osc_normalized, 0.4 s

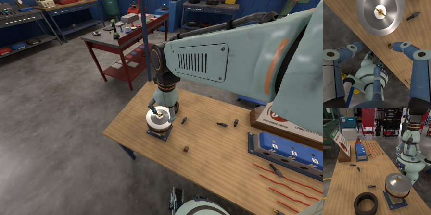R 319 293 319, 0 1 -100, 21 -98 -1, 70, tips 0 -43 146, 38 22 146, -37 21 146. Base. Camera 45 231 709, 60 17 -78, 27 -96 0

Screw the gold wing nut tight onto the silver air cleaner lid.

done
